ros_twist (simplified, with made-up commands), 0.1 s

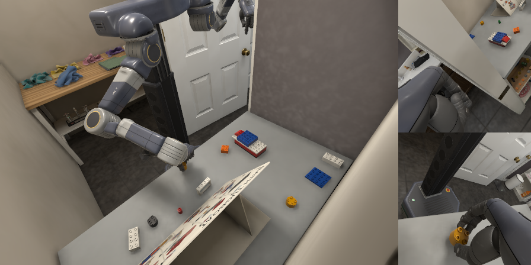R 282 -369 45, 0 -1 -100, -51 86 -1, 23, tips 14 28 124, 25 66 126, 6 65 125, -10 41 57, -21 41 52. L 282 300 349, 1 0 -100, -77 64 0, 0, tips 21 -44 80, 17 -48 125, 6 -43 75, -10 -41 66, -23 -38 59. Base. Camera 649 -700 651, -45 58 -67, 85 51 -13

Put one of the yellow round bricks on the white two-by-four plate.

right_twist: {linear: {x: 0.127, y: 0.129, z: 0.083}, angular: {x: 0.00, y: -0.04, z: -0.61}}
right_gripper: {position: 0.008}
right_thumb: {thumb_x: 0.005, thumb_y: 0.016, thumb_z: -0.010}
right_index: {index_x: -0.004, index_y: -0.015, index_z: -0.010}
right_middle: {middle_x: 0.001, middle_y: -0.011, middle_z: -0.005}
right_ring: {ring_x: 0.000, ring_y: 0.000, ring_z: 0.000}
right_little: {little_x: -0.003, little_y: 0.010, little_z: -0.006}
left_twist: {linear: {x: 0.000, y: 0.000, z: 0.000}, angular: {x: 0.00, y: 0.00, z: 0.00}}
left_gripper: {position: 0.000}
left_thumb: {thumb_x: 0.000, thumb_y: 0.000, thumb_z: 0.000}
left_index: {index_x: 0.000, index_y: 0.000, index_z: 0.000}
left_middle: {middle_x: 0.000, middle_y: 0.000, middle_z: 0.000}
left_ring: {ring_x: 0.000, ring_y: 0.000, ring_z: 0.000}
left_little: {little_x: 0.000, little_y: 0.000, little_z: 0.000}
cmd_vel: {linear: {x: 0.000, y: 0.000}, angular: {z: 0.00}}
